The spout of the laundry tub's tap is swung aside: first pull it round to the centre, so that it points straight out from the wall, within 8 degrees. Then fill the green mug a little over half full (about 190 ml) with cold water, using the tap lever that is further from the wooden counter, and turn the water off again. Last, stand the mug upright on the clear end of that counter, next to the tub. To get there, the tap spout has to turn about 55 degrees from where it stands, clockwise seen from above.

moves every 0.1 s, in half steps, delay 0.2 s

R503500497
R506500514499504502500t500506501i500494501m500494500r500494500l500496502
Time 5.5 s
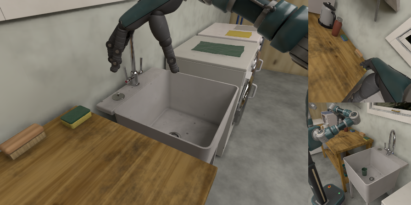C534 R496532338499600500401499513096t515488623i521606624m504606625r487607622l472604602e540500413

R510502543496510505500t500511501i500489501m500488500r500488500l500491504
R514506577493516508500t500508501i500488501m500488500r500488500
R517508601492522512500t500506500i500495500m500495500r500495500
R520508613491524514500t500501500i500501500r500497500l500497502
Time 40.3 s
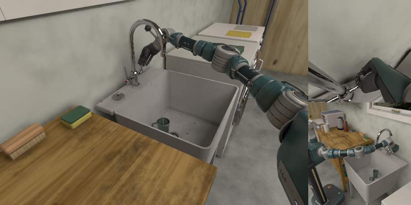C534 R478598504446578469468515594000t513539623i521544623m504557625r488544620l473550610e571569439

hold
hold
hold
R499500502
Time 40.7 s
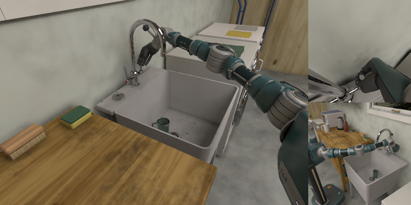C534 R478598505447579469468516594000t514539623i521544623m504556625r488543619l473550610e567568438

R509500497t505532484i498486492m501492496r500503502
R509500497t502511497i499495498m500497499r500501500
R509500499t500499500i500499500m500499500r500499500l500501500
R507500498t500498500i500499500m500500499r500501500l500502500
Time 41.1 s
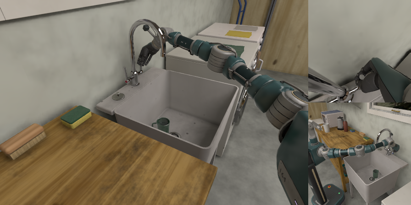C534 R478598505447579469468515594000t514539623i521545624m504557625r488544619l473550610e570569439

R509500497t500498500i499500500m500501499r500502500l500503500
Rt500498499i500501500m500502499r499504500l500503500
Rt500495500i500507500m500505500r499508501l500505500
Rt501488500i500520499m500512500r499516502l500513500
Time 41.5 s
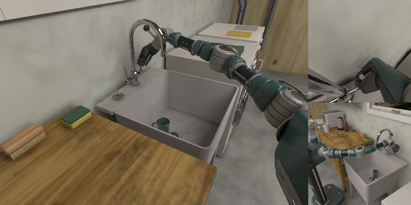C534 R478598505446578469468516594002t514536624i521547625m504558625r488544619l473552609e573569440

R506496495t501485501i501527498m500513501r499520502l500517500
Rt501491501i500518500m500507501r500515501
R497498495t500498500i500506501r501510501l500508500
Rt500502500i500498501m500499500
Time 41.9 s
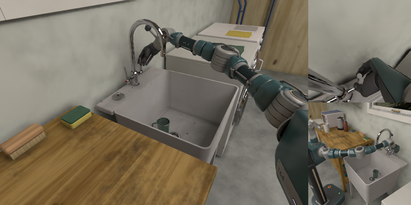C534 R479598505446578469468516594027t514525624i521565624m504569625r487560621l473564610e574569440

Ri500498501
Rr500501500
Rr500501500
R504498495
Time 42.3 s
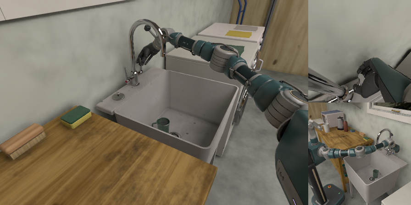C534 R478598505446578468468516593032t515523624i521571625m504571626r488570622l473572610e573569440

hold
R503498497
hold
hold
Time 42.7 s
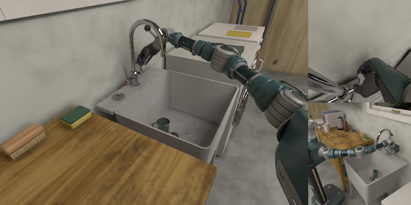C534 R479598505446578468468516593032t515523624i521570626m504570625r488571622l473572610e573569440

hold
hold
R504498493
R506496494
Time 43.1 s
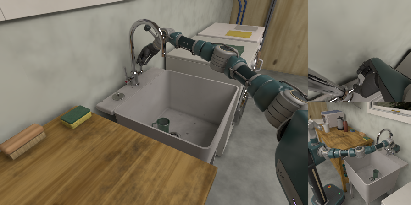C534 R479598505446578468468516593032t515523624i521570626m504570625r488571622l473572610e573569440

hold
hold
hold
R516478503
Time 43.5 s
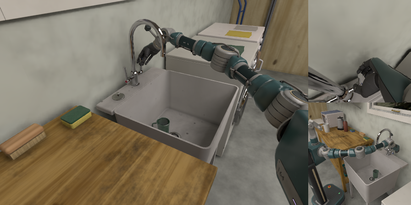C534 R479598505446578469468516593032t515523624i521570626m504570625r488571622l473572610e574569440

R533460510
R556458515505498497500
R571474513508496494500t500498500i500502500m500502500r500502500l500503500
R577512503514494490500t500492500i500508500m500508500r500508500l500509500
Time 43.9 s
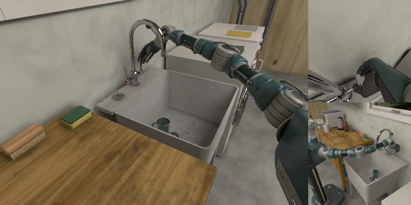C534 R482594506446578469468516594032t515523624i521570626m504570625r488571622l473572610e575568440

R574552489517492486500t500487500i500513500m500513500r500513500l500513500
R572574482519490485500t500483500i500516500m500516500r500515500l501512500
R568578481519490487500t500482500i500517500m500517500r500517500l500512498
R567576479519490487500t500482500i500517500m500517500r500515500l500512496
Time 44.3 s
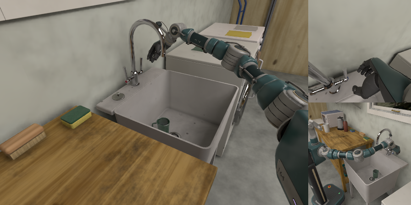C534 R496597507452584474465510593047t515516624i521578626m504578626r488579622l473581610e590571444

R566576474519492485500t501483498i500516498m500517499r500518500l500511495
R561578466521494486500i500510498l500509496e574532489
R552582459523494486500m500506500l499507496e567530487
R535580448520498483500l499507497e547520489
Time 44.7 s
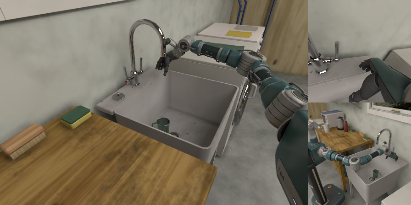C534 R511613503463591483460501592092t515493624i521601626m504600626r488600622l473597606e608579444

R514576433514500481500e521512494
R498576424510502480500
R489572421506504481500
R481568419504504480500
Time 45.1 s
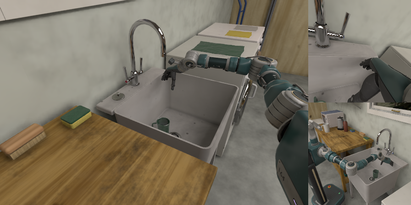C534 R518631493474596495457493590096t515488623i521605624m504606626r488607622l472603603e619583441

R477566420503506478500
R474564421502506480500
R475560423501504482500
R481548438501504484500
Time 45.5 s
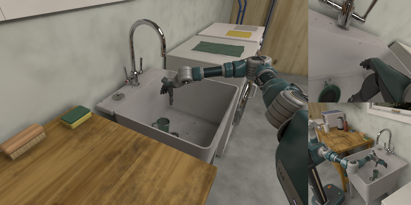C534 R516646477488599499459496591096t515488623i521605624m504606626r488607622l472604602e612581443

R487534454502502488500
R495518475
hold
hold
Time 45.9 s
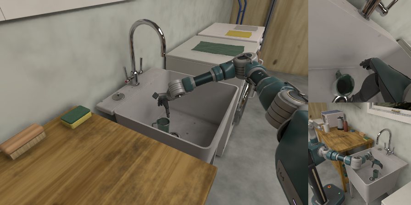C534 R512656464499600501462499592096t515488623i521605624m504606626r488607622l472604602e600579444

hold
hold
hold
R498498499
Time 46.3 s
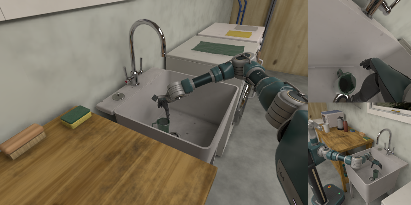C534 R512657463500600501461499592096t515488623i521605624m504606626r488607622l472604602e599579444

R496498499
hold
R501498498500502500500
hold
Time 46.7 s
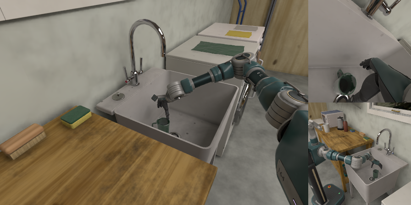C534 R511657463500600501461500592096t515488623i521605624m504606626r488607622l472604602e599579444

hold
hold
hold
hold
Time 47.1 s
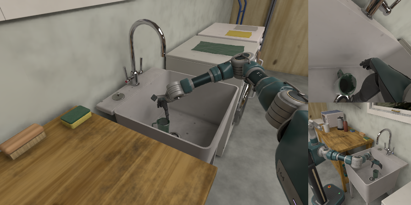C534 R511657463500600500462500592096t515488623i521605624m504606626r488607622l472604602e598579444

hold
hold
hold
hold
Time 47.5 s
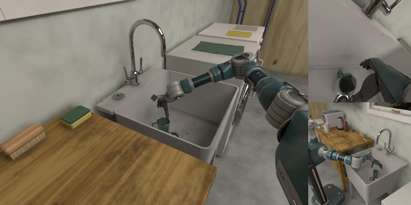C534 R511657463500600500462500592096t515488623i521605624m504606626r488607622l472604602e598579444

hold
hold
hold
hold
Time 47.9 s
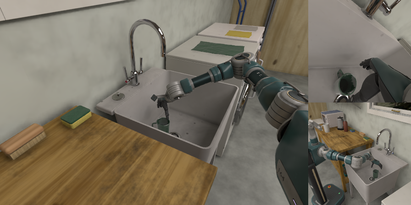C534 R511657463500600500462500592096t515488623i521605624m504606626r488607622l472604602e598579444

hold
hold
hold
hold
